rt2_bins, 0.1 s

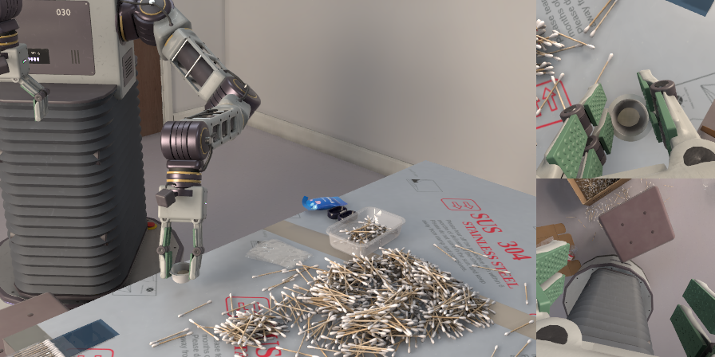R 506 37 246, 0 0 -100, 0 -100 0, 112. L 772 416 56, 44 -1 -90, -2 -100 0, 37. Camera 1846 595 699, -92 -2 -40, -3 100 1

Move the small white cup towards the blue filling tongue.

0 128 128 128 128 128 128 0 140 114 128 128 128 131 184
